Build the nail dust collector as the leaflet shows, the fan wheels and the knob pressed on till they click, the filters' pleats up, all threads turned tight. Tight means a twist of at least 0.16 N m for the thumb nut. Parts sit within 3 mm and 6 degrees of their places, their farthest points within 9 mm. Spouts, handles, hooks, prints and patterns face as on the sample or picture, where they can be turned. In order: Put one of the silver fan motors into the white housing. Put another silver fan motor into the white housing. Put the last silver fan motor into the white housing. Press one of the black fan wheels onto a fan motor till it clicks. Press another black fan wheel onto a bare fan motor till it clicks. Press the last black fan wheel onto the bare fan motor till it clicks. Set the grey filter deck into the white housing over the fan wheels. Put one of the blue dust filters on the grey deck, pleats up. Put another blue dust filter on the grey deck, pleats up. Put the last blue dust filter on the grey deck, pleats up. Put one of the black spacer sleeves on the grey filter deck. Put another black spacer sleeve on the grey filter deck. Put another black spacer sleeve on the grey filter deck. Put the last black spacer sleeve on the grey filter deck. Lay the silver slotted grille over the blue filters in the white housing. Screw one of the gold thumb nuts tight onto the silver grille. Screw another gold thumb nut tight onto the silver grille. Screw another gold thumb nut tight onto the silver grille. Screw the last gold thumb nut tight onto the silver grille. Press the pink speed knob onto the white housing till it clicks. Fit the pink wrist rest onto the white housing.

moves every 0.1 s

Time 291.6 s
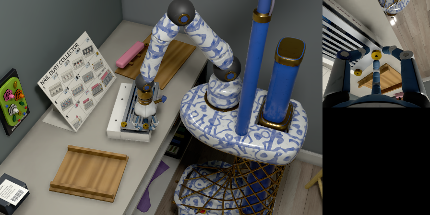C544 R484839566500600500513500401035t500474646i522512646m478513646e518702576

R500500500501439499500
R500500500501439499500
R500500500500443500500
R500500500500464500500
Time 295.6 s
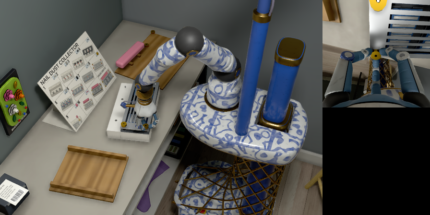C544 R483839566500600500561500579020t500481646i515508646m484508645e524710542

R501498501500502500500
hold
R501498500500504500500t500509496i491495495m509495496
R501498500500524500500t500503499i497498499m503498499
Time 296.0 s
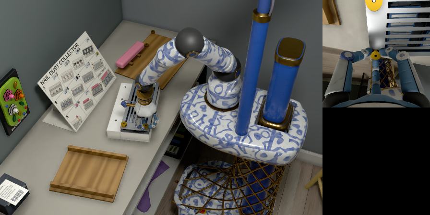C544 R483839566500600500564500577020t500481646i515508646m484508645e525710542

R501499501500547500500t500499500i501500500m499500500
R501499501500559500500t500499500i501501500m499500500
R501499500500553500500t500499499i501501499m499501499e505512480
R500499500500511500500t500499499i502502499m498501499
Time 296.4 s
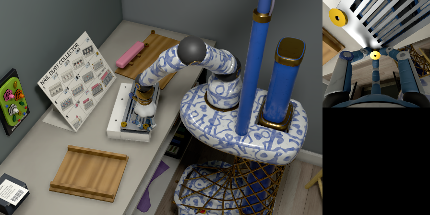C544 R484839566500600500597500522024t500479647i516508646m482509646e526714535

R500500500500466500500t500497499i503502500m497502499
R500500501500443500500m498501500e497489519
R500499501500439500500t500498501i504502501m498502501
R500499500501439500500t500499501i503502501m498502501
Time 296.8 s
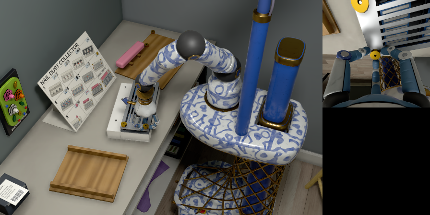C544 R484839566500600500570500572030t500476646i519510645m480510645e525711541

R499499500501439500500t500499501i503502501m498502501
R500500500500439500500
R500500500500439500500m499501501e495492520
R500500500501439500500i501501500
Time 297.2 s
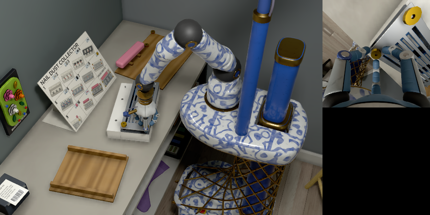C544 R484839566500600500488500599034t500475647i522512646m478512646e523706550

R499499499501438500500
R499499500501438499500
R499500501501439499500
R500500500500440500500
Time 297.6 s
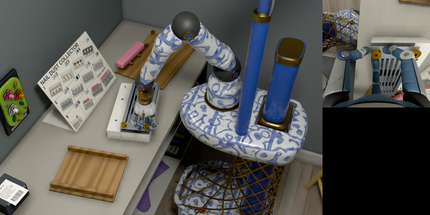C544 R484839566500600500414500552035t500475647i522513646m478513647e521704558

R500500500500439500500
R500499500501439500500
R500500500501439500500
R500500500501439499500e497499514
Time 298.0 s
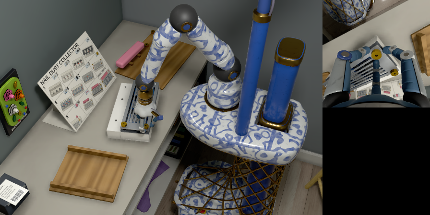C544 R484839566500600500403500476035t500475647i522513646m478513647e520703567

R500500500501439499500
R500499499501439500500
R500499500501440500500
R500500500501440500500
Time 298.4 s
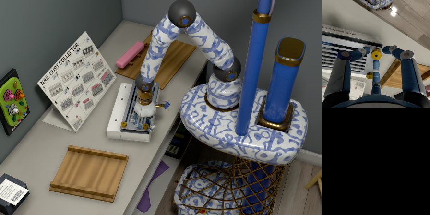C544 R484839566500600500469500405035t500475647i522513646m478513647e519702573

R500500500501439500500
R500500500501439500500
R501500500501439499500
R500500500501439499500e496502515
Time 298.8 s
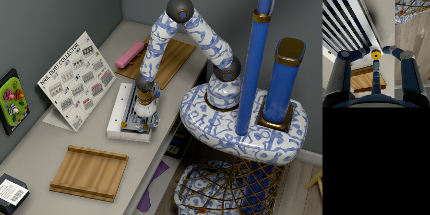C544 R484839566500600500555500416035t500475647i522513646m478513647e517703581

R500500500500444500500
R501500500500464500500
hold
R500500500500498500500
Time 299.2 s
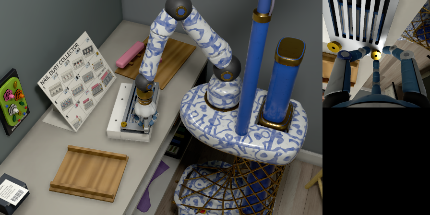C544 R484839566500600500590500457035t500475647i522513646m478513647e516703585

hold
hold
R500500500500476500500t500503500i498499500m503499500
R500499500501451500500t500509500i493496500m507496500
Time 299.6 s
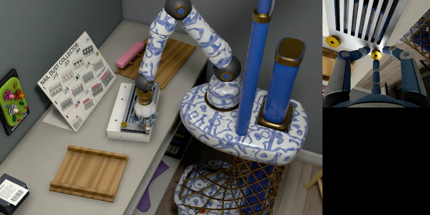C544 R484839566500600500598500479033t500476647i522512646m479512647e516704586

R500499500501440500500t500512500i490494500m511494500
R500499500501447500500t500505500i491495500m505497500
R500500500500488500500t500499499i496498500m501499499
R500500500499534500500t500507497i495497497m507496496
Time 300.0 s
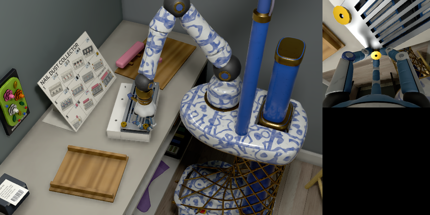C544 R483839566500600500598500521023t500480647i516509648m483510647e515705592

R500500500499557500500t500513495i489494494m514492493e504495479
R500500500499561500500t500517493i484491490m518489490
R500499500499562500500t500515493
R501499500499562500500
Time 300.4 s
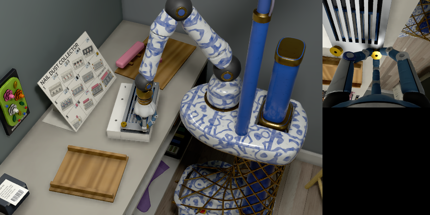C544 R483839566500600499577499436019t500483647i516509647m485508646e516703584

R500499500500561500500
R500499500500561500500m516491491
R500499500499561500500
R500499500499561500500
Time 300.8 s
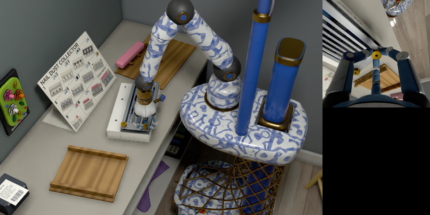C544 R483839566500600500510500400019t500483647i516509646m485509646e518702577

R500499500499561500500
R500499500499561500500
R500499500499561500500
R500499500499561500500e504501479
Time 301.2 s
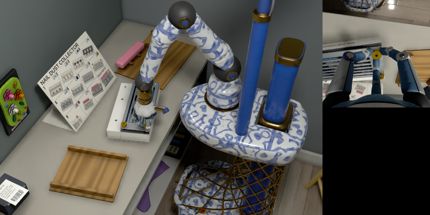C544 R483839566500600500428500430019t500483647i516509647m485509646e519703571

R500499500500560500500
R500499500500560501500
R500499500499561501500
R500499500499561500500
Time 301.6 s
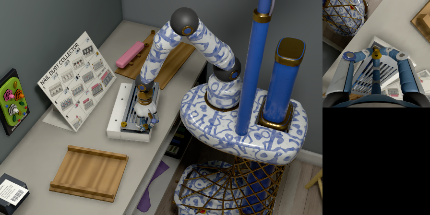C544 R484839566500600500403500524019t500483647i516508647m485509646e521703562

R500499500499561500500
R500499501500561500500i483492490
R500499501500561501500
R500499501500561501500
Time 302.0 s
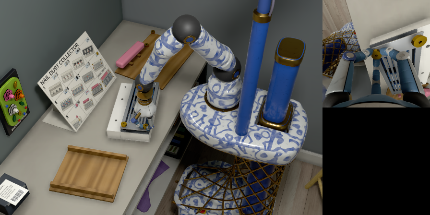C544 R483839566500600500458500591019t500483647i516509646m485508646e522705554

R500499501499561501500
R500499501499561500500
R501499502500561500500e506510476
R501499501500557500500
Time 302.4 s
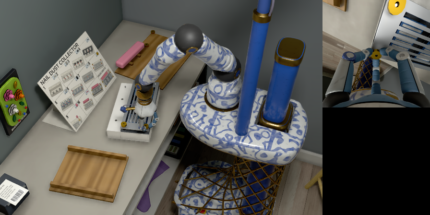C544 R483839566500600500544500590019t500483647i515509646m485508646e524709545

R501499501500536500500
R501499502500514500500
hold
hold
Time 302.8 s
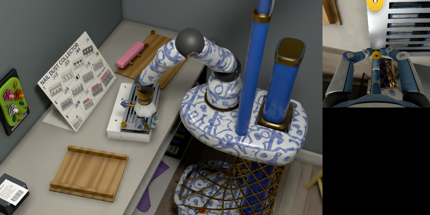C544 R483839566500600499563501578019t500483647i515509646m485508646e525710542

R501499502500524500500t500511495i488493493m512493494
R501499502500549500500t500504498i496498498m504498498
R501499502500559500500t500499500i501500500m500501500
R502499501500552500500t500499500i501501500m499501500e505513479
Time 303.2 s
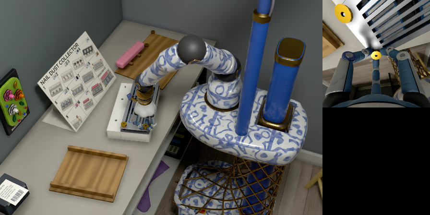C544 R483839566500600499597501523023t500481647i516509646m483509647e526713537

R502500501500512500500t500499500i502501500m499501500
R501500501501467499500t500499500i502502500m499501500
R501500502501444499500t500495499i505503500m496503499
R500500500501439500500t500493499m495503500
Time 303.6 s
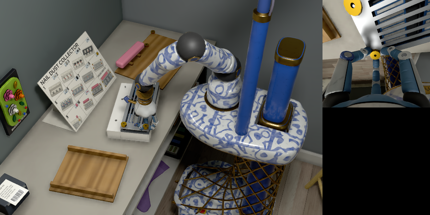C544 R483839566500600500578500563029t500477647i520511646m481511647e525712538

R500500500500439500500t500494499e496489520
R500499500500439499500t500498499
R500499500501439499500t500501500m499501500
R500500500501439500500
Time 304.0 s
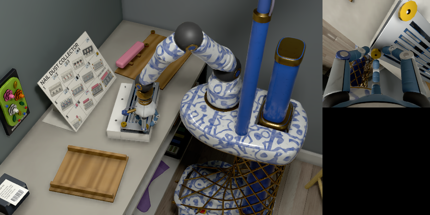C544 R484839566500600500499500600036t500474646i522512646m478513647e524708547

R500500500500439500500
R499500500500440500500
R499499500501440500500
R500499500501439500500
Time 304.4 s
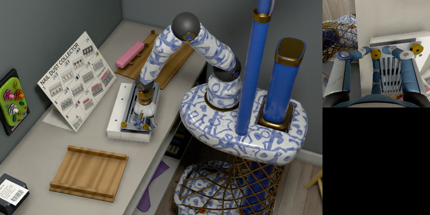C544 R483839566500600500422499563036t500474647i522512646m478513647e522704556

R500500500501439499500e496497516
R500500500501440499500
R500500499501440499500
R500499500500439500500
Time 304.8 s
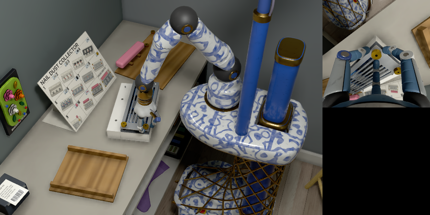C544 R484839566500600500401500490036t500474647i522512646m478513647e520703564

R500500500500439500500
R500500500501440500500
R500500500501440500500
R500499500501442499500e497500513
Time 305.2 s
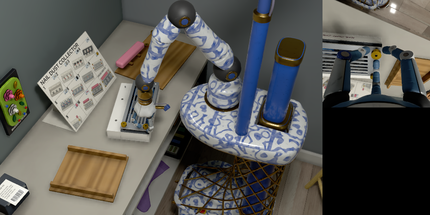C544 R483839566500600500446500416036t500474647i522512646m478513647e519702572

R500500500501456499500
R500500500500472500500
R500500500500486500500
hold
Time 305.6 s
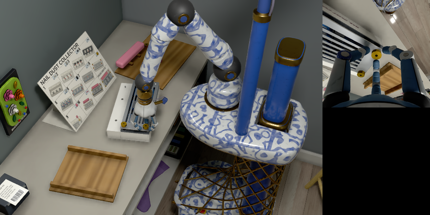C544 R483839566500600500490500401036t500474647i522512646m478513647e518702575

hold
Rt500503500i498499500m503498500
Rt500509500i493496500m508496500
Rt500512500i490494500m511494500
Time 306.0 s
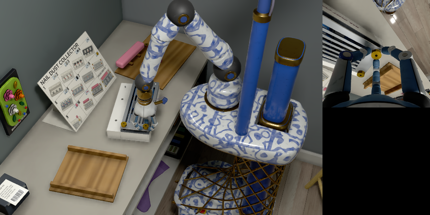C544 R483839566500600500490500400026t500480647i519510647m482511647e518702575

Rt500503499i497498499m504498498
Rt500506496i492495495m508495495
Rt500512493i485492491m514491491
R500499500500503500500t500515493i482490490m517490490
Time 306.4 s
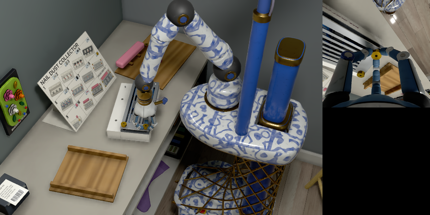C544 R483839566500600500490500401020t500482646i516509646m485509646e518703575

R500499500500522501500i483491491
R500499500499542501500t500513494i484491491
R500498500499551500500
R500498501499553500500i483493491m515489491
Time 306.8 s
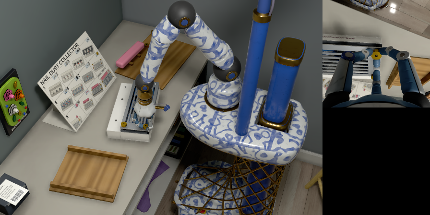C544 R484839566500600500436500423019t500483646i516507646m486510645e518703571

R500498501499553500500
R500498500499553500500
R500498501499553500500
R500498501500554500500
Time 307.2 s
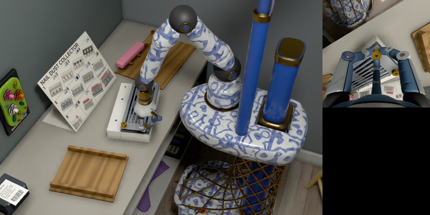C544 R484839566500600500400500491019t500483646i517507646m486510646e520703565

R501498501500554500500e505502480
R501498501499550501500i481494490m513488491
R501498501499531501500
R500498501500511500500i479496490m512487491
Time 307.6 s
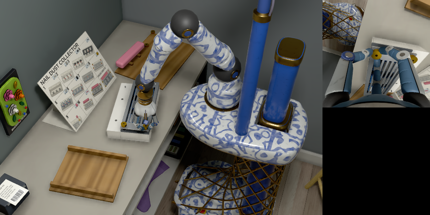C544 R484839566500600499411500546019t500483646i518506646m487510645e521704559

hold
hold
R501498501500513500500t500515492i476495487m514484489
R501498501500526500500t500518490i472494484m518482486
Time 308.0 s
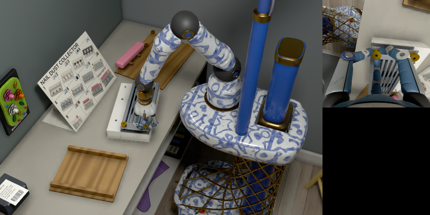C544 R484839566500600500418500557019t500483646i517506646m487510645e521704558

R502498501500532500500i472494483
R502498502500530500500i471494483m518481485
R502498502500519500500
hold
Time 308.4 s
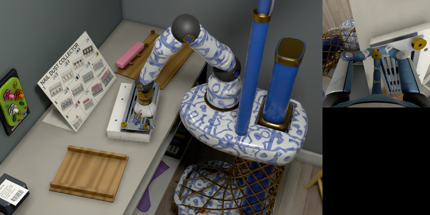C544 R484839566500600500441500581019t500483645i518505646m488510645e522705555

Rt501518490i470496483m516480486
hold
R501498501500502500500
R501498501500512500500t501518490i469497483m516479486
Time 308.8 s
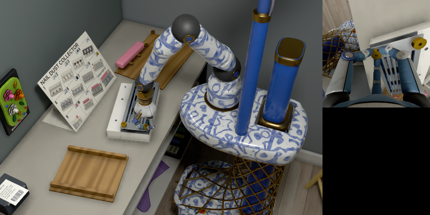C544 R484839566500600500443500582019t500483645i518505646m488510645e522705555

R502498501500522500500
R502498501500527500500
R502498501500526500500t501518490i468498482m515478485
R502498501500517500500
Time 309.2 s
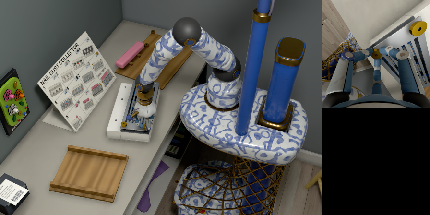C544 R484839566500600500473500596019t500483645i518506646m488510645e523706551

R502498501500507500500
Rt501519490i471494483m513477487
hold
R501498500500502500500
R501498500500511500500t501519490i472493483m512477486e503502493
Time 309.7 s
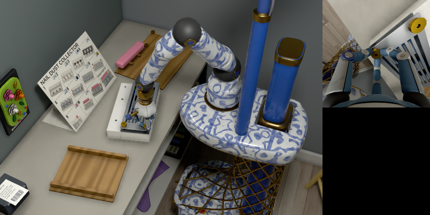C544 R484839566500600500479500598018t500482646i515509646m489510645e523706551

R502498500500519500500t501519490
R502498500500515500500t501519490m512476486
Rt501519490i472492483
Rt501519490
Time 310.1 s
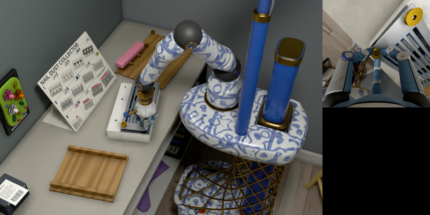C544 R484839566500600500497500600018t500482646i515509646m489510645e523707549

Rt501519490m511475486
R501498500500504500500t502519490
R501498500500517500500t502519490
R501498500499528500500t502519490m510475486
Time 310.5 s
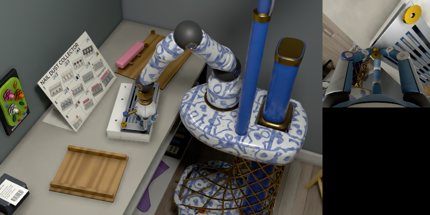C544 R484839566500600500506500600018t500482646i516508646m489510645e524707548

R501498500500522500500t502519490m510474486
Rt502519489
R501498500500503500500t502520489m509474486
Rt502520489
